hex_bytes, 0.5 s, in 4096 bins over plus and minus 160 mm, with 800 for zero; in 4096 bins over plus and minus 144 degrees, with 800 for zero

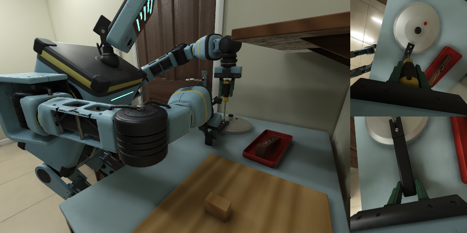R 146 308 616, 29 88 37, 78 0 -62, 32. L 233 149 723, -1 100 0, 88 1 -48, 33. Base. Camera 349, -1 33 94, 100 3 0

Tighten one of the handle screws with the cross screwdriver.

800800800800800800FFF7FC8078828027FF68CFFF800800800
